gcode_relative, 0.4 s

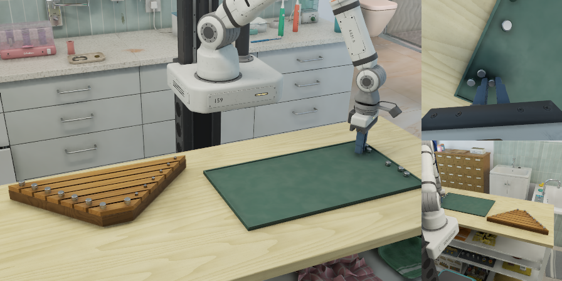R 490 295 23, 0 -1 -100, 57 -82 1, 14. Base. Camera 1626 -635 746, -83 32 -45, 36 93 1

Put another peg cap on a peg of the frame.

G91 G1 X1.6 Y-30.2 Z31.5 A0.3 B0.1 C-1.5 S0.2
